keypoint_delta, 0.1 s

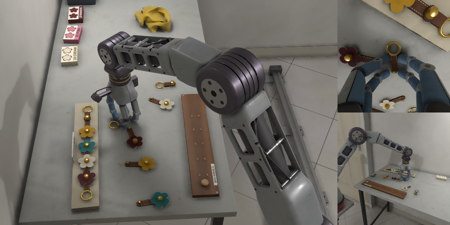R -128 963 901, 1 100 -1, -59 1 81, 17, tips 18 -17 147, 18 16 146, -18 17 147, -18 -17 147. Base. Camera 978, 0 72 69, 100 -1 0

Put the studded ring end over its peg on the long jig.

R500501500497501504503501496t500502500i500499500m500499500r500502500 B500500500
